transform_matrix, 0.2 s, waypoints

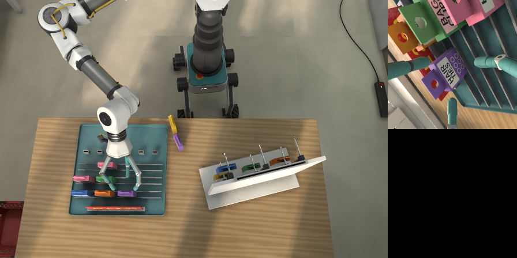R 743 -399 76, 63 -6 -77, -30 90 -32, 73, tips 0 -43 199, 37 21 199, -38 22 200. Base. Camera 890 -166 1139, -30 3 -95, 10 100 0
matrix: -0.711 -0.304 0.634 0.743 -0.438 0.897 -0.062 -0.399 -0.550 -0.322 -0.771 0.076; gripper: 0.073; thumb: 0.000 -0.043 0.199; index: 0.037 0.021 0.199; middle: -0.038 0.022 0.200
base: 0.000 0.000 0.000

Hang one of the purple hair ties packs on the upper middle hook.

matrix: -0.711 -0.298 0.637 0.751 -0.435 0.898 -0.064 -0.399 -0.553 -0.323 -0.768 0.068
